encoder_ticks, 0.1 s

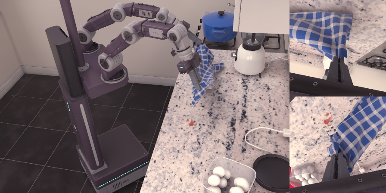R joints 67 36 49 0 71 1, 273 -697 227, 16 -38 -91, 93 38 0, 5. L joints -44 53 47 1 28 0, 572 -303 173, 57 -54 -62, 69 72 -1, 2. Torso joints 642. Camera -449 -1647 1139, 33 71 -62, 87 -49 -10
2814,2455,2607,2048,2853,2055,5,1552,2647,2586,2055,2369,2044,2,642

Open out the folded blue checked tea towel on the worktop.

2819,2451,2601,2048,2844,2111,0,1560,2632,2588,2044,2298,2054,5,642
